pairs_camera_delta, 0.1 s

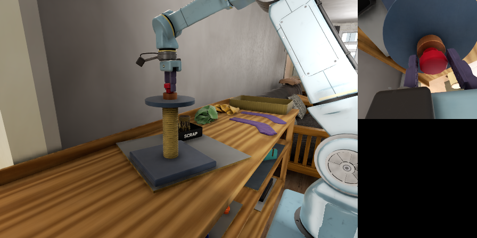R -38 -115 690, 0 97 26, 37 24 -90, 46. Camera 361, 0 -96 -26

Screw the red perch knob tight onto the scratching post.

position x=-9 y=+2 z=-6 rotation rx=+0.0 ry=-27.0 rz=-7.4
